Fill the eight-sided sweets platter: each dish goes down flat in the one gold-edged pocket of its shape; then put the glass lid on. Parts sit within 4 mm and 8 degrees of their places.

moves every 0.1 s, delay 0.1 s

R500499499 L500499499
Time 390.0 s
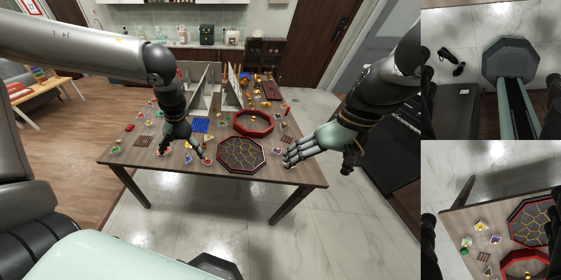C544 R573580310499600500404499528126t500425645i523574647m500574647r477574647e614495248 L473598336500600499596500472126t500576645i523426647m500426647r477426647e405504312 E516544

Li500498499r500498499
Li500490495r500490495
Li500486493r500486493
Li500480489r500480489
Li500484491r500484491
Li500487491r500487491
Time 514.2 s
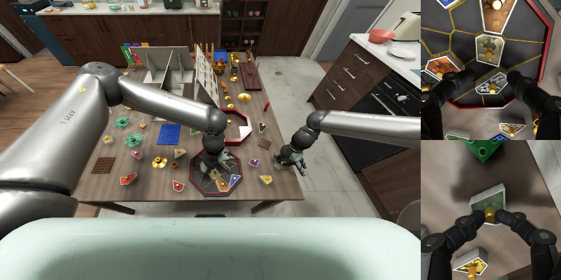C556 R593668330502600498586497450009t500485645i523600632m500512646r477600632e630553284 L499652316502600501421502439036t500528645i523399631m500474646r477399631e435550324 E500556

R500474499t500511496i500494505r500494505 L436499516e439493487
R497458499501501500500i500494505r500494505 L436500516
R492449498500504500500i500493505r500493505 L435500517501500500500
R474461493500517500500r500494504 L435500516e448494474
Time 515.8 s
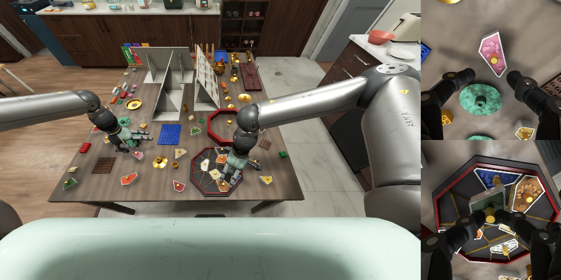C556 R523650313499600497441497419008t500485644i523581644m500511646r477578645e593547316 L396658345503600501421503439036t500528645i523398629m500474646r477398629e368546286 E500556

R492525497500508501500
R501516499 L503498499
hold
hold
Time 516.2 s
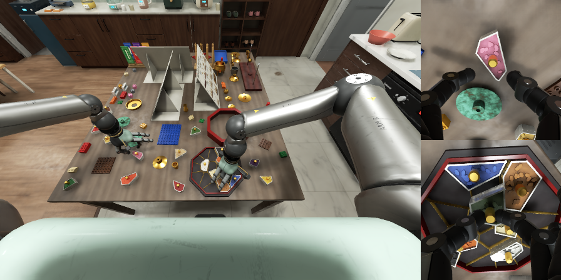C556 R518658312498600497432497427008t500485644i523579645m500511646r477578645e585554319 L396661345502600502421503439036t500528645i523398629m500474646r477398629e368549286 E500556

hold
hold
hold
R503500499 L503498499
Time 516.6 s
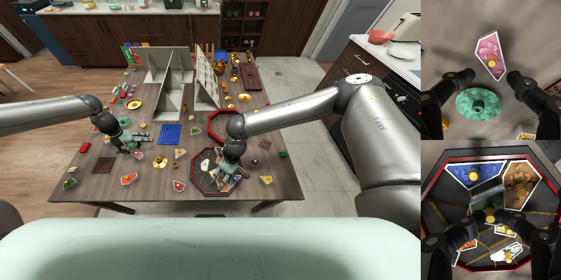C556 R518658312498600498432497427008t500485644i523579645m500511646r477578645e586554319 L396661345502600502421503439036t500528645i523398629m500474646r477398629e369549286 E500556

R503500499 L504498499
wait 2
R501499499
hold
R502500499501499500500
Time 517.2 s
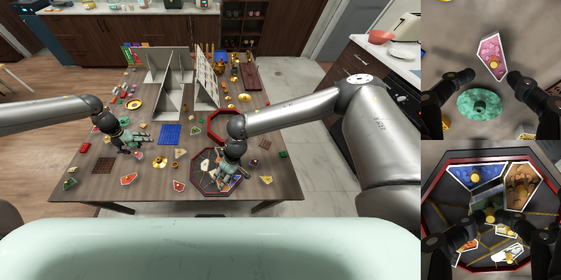C556 R519658312498600498432497427008t500485644i523579645m500511646r477578645e586554319 L396661345502600502421503439036t500528645i523398629m500474646r477398629e369549287 E500556

R502503499501498501500
R502507499500498501500
R502510499500498500500
R501512499
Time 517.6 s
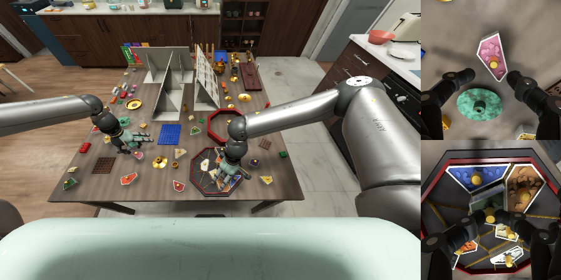C556 R519660313498600498434497425008t500485644i523579645m500511646r477578645e587555319 L396661345502600502421503439036t500528645i523398629m500474646r477398629e368549287 E500556

R501511499
R501509499
R501506499
R501503499
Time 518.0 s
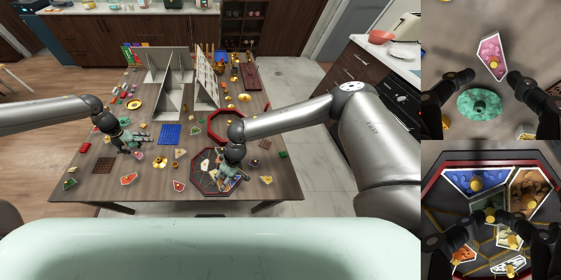C556 R519665312498600498434497425008t500485644i523579645m500511646r477578645e586559318 L396661345502600502421503439036t500528645i523398629m500474646r477398629e369549287 E500556

hold
hold
hold
R501500499t500506498m500491497 L500507498t500497500m500503500
R501501499t500501500m500499500 L499515498t500496500m500505500
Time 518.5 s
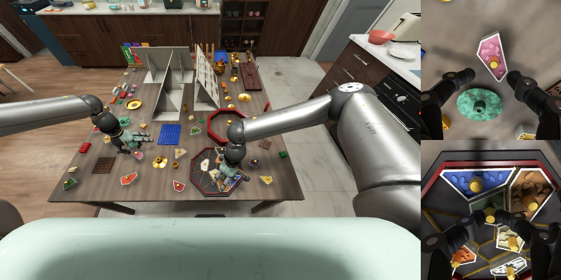C556 R519666312498600498434497425008t500485644i523579645m500511646r477578645e586559318 L396661345502600502421503439036t500528645i523398629m500474646r477398629e369549287 E500556

Rt500499500m500501500 L499517498t500496500
L500514499500500501500t500496500m500505500
Rt500499500m500501500 L501509499t500496500m500505500
R501498499t500499500 L501504499t500496500m500505500
